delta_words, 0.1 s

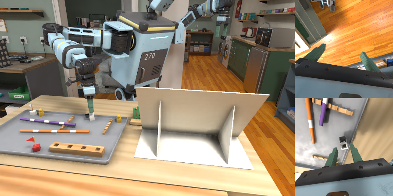R -271 409 819, 0 100 0, -37 0 93, 39. L 525 109 1402, 0 100 0, 68 0 73, 110. Base. Camera 1339, 0 40 92, 100 -1 0

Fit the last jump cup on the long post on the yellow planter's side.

R left 1 down 7 L right 0 B500500500
